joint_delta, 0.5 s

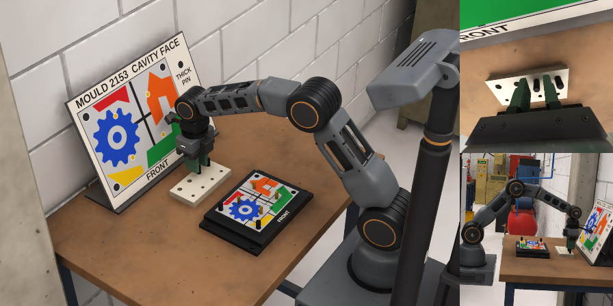R joints -5 33 81 0 66 5, 582 46 48, 0 0 -100, 0 -100 0, 25. Torso joints 384. Base. Camera -335 1098 1165, 48 -63 -62, -80 -60 -2

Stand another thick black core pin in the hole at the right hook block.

R500504509501485499495 B500500500
